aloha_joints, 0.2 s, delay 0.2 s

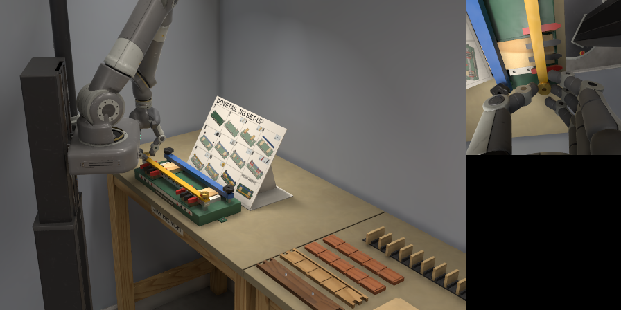R joints -26 33 48 140 -64 34 -86, 176 324 107, 0 0 -100, -95 -33 0, 23, tips 0 -22 175, 30 16 175, 0 24 178, -30 14 176. Torso joints 880. Base. Camera 268 -1865 1053, 9 91 -40, 99 -10 0
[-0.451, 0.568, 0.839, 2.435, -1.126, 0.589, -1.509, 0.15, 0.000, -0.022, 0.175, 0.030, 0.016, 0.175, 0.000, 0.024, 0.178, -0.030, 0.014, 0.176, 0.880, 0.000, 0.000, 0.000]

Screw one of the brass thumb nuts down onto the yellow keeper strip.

[-0.581, 0.500, 0.698, 2.440, -0.950, 0.506, -0.747, 0.05, 0.000, -0.014, 0.172, 0.030, 0.018, 0.176, 0.000, 0.014, 0.176, -0.030, 0.016, 0.177, 0.880, 0.000, 0.000, 0.000]
